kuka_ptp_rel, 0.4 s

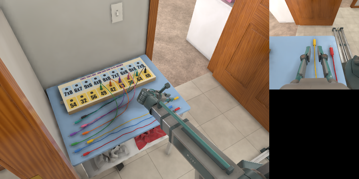R joints 47 78 54 65 -56 -84 -80, 299 -541 53, -60 -55 -57, -67 74 0, 21. Torso joints 574. Base. Camera 378 222 1030, 11 -62 -78, -98 -20 2

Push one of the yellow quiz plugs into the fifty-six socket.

PTP_REL {A1 0.50, A2 -0.22, A3 0.1, A4 0.1, A5 -0.09, A6 0.53, A7 -0.10}
